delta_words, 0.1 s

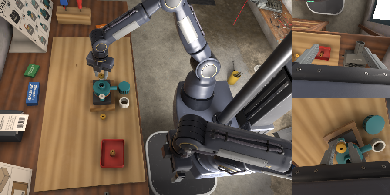R -103 885 660, -1 100 0, 96 1 -28, 34. L 170 714 216, 0 100 0, 12 0 -99, 110. Base. Camera 1013, 11 84 53, 99 -12 0

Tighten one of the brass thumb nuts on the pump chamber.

R down 1 near 1 ccw 28 L tipaway 0 B500500500
